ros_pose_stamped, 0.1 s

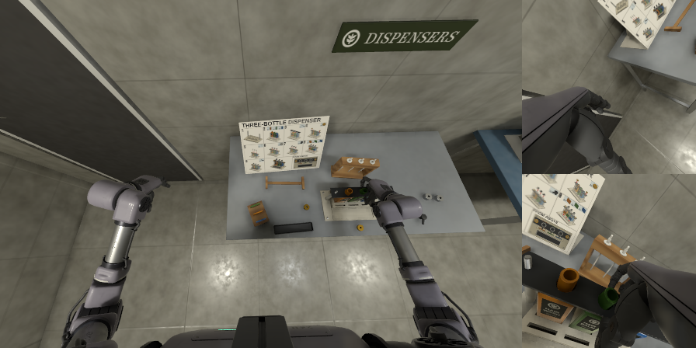R 418 -488 124, 1 6 -100, 99 -16 0, 30, tips 15 16 108, 24 77 110, 5 45 63, -12 43 56, -28 40 51. L 394 404 240, -22 22 -95, -92 26 28, 96, tips 15 12 123, 26 -105 124, 5 -106 125, -16 -106 122, -40 -102 103. Base. Camera 216 -2 917, 36 -1 -93, -3 -100 0
right_pose: {position: {x: 0.4183, y: -0.4881, z: 0.1240}, orientation: {x: -0.760, y: -0.650, z: -0.025, w: 0.019}}
right_gripper: {position: 0.0303}
right_thumb: {thumb_x: 0.0147, thumb_y: 0.0158, thumb_z: 0.1084}
right_index: {index_x: 0.0237, index_y: 0.0773, index_z: 0.1100}
right_middle: {middle_x: 0.0050, middle_y: 0.0449, middle_z: 0.0629}
right_ring: {ring_x: -0.0117, ring_y: 0.0426, ring_z: 0.0557}
right_little: {little_x: -0.0278, little_y: 0.0403, little_z: 0.0507}
left_pose: {position: {x: 0.3937, y: 0.4042, z: 0.2398}, orientation: {x: 0.587, y: -0.794, z: -0.158, w: 0.024}}
left_gripper: {position: 0.0960}
left_thumb: {thumb_x: 0.0150, thumb_y: 0.0120, thumb_z: 0.1231}
left_index: {index_x: 0.0259, index_y: -0.1054, index_z: 0.1244}
left_middle: {middle_x: 0.0050, middle_y: -0.1062, middle_z: 0.1253}
left_ring: {ring_x: -0.0161, ring_y: -0.1064, ring_z: 0.1217}
left_little: {little_x: -0.0397, little_y: -0.1020, little_z: 0.1032}
base: {forward: 0.0000, left: 0.0000, turn_left: 0.000}

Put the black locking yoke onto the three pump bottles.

right_pose: {position: {x: 0.4184, y: -0.4881, z: 0.1240}, orientation: {x: -0.760, y: -0.649, z: -0.024, w: 0.020}}
right_gripper: {position: 0.0378}
right_thumb: {thumb_x: 0.0147, thumb_y: 0.0106, thumb_z: 0.1130}
right_index: {index_x: 0.0237, index_y: 0.0824, index_z: 0.1152}
right_middle: {middle_x: 0.0050, middle_y: 0.0444, middle_z: 0.0679}
right_ring: {ring_x: -0.0117, ring_y: 0.0411, ring_z: 0.0607}
right_little: {little_x: -0.0278, little_y: 0.0393, little_z: 0.0542}
left_pose: {position: {x: 0.3936, y: 0.4039, z: 0.2400}, orientation: {x: 0.587, y: -0.794, z: -0.158, w: 0.024}}
base: {forward: 0.0000, left: 0.0001, turn_left: 0.000}
